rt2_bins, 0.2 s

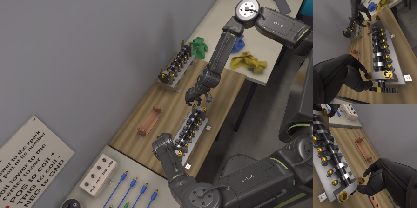R 474 -27 159, -20 -8 -98, 93 31 -21, 14, tips 13 21 104, 13 57 105, 6 38 60, -9 34 53, -18 33 48. L 491 229 156, -6 13 -99, -47 87 14, 13, tips 13 -21 104, 12 -58 105, 5 -35 60, -8 -34 54, -18 -32 49. Base. Camera 274 560 1108, 33 -45 -83, -88 -46 -10

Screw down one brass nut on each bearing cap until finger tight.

0 128 128 128 128 129 192 211 128 128 128 128 128 128 128 128 129 128 128 129 128 128 128 128 128 128 124 126 196 213 128 128 128 128 128 128 128 128 129 128 128 128 128 128 128 128 128 128
